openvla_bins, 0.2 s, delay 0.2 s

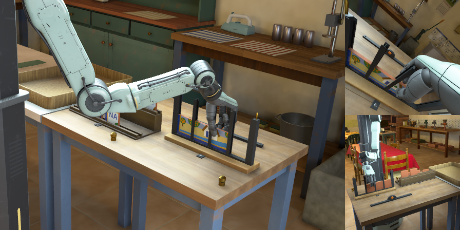R 160 51 1654, -1 93 36, 69 -26 68, 24, tips 20 34 148, 31 78 150, 9 77 150, -13 48 79. Base. Camera 718, 7 -93 -35

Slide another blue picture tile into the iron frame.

130 105 119 128 128 128 53 128 128 128 128 128 128 128 128 128 128 128 128 128 128 128
